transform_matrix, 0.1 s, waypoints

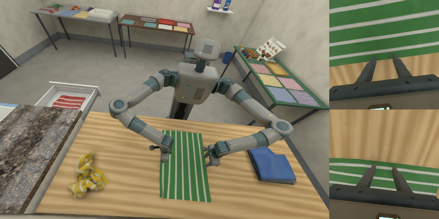R 562 -181 841, -1 0 -100, -100 -1 1, 55. L 555 143 839, 0 0 -100, -100 -2 0, 56. Base. Camera 856 -241 1752, -63 3 -77, -8 99 11
right matrix: 0.014 -1.000 -0.006 0.562 -1.000 -0.014 0.005 -0.181 -0.005 0.005 -1.000 0.841; gripper: 0.055
left matrix: 0.017 -1.000 -0.002 0.555 -1.000 -0.017 0.000 0.143 0.000 0.002 -1.000 0.839; gripper: 0.056
base: 0.000 0.000 0.000

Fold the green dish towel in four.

right matrix: 0.019 -1.000 -0.005 0.560 -1.000 -0.019 0.004 -0.182 -0.004 0.005 -1.000 0.831
left matrix: 0.017 -1.000 -0.001 0.552 -1.000 -0.017 0.000 0.142 0.000 0.001 -1.000 0.829
